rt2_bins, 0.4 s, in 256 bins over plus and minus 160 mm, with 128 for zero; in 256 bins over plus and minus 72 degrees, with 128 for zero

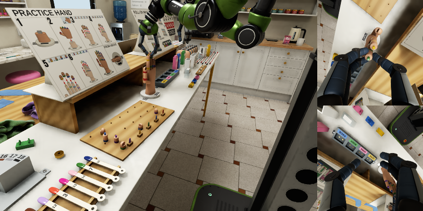R 493 -378 272, 0 -1 -100, -73 68 0, 45, tips 0 -31 146, 12 31 147, -12 31 147. L 583 -123 230, -6 0 -100, 92 39 -6, 5, tips 0 11 144, 12 -12 146, -12 -9 146. Base. Camera 171 727 433, 34 -82 -46, -92 -40 4

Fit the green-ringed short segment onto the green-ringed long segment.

0 129 128 128 128 128 128 164 128 128 128 128 128 128 128 128 128 130 127 135 128 128 128 247 128 141 133 128 115 133 128 117 132 128 128 128
